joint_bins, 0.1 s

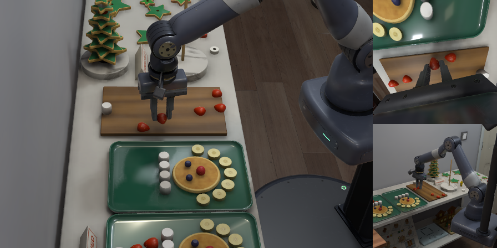R joints 6 47 72 0 61 -89, 581 -56 56, 0 0 -100, 99 -13 0, 26. Torso joints 505. Base. Camera 987 1022 1081, -30 -68 -68, -93 36 5

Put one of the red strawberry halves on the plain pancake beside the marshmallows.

124 129 123 128 132 154 59 128 128 128 128
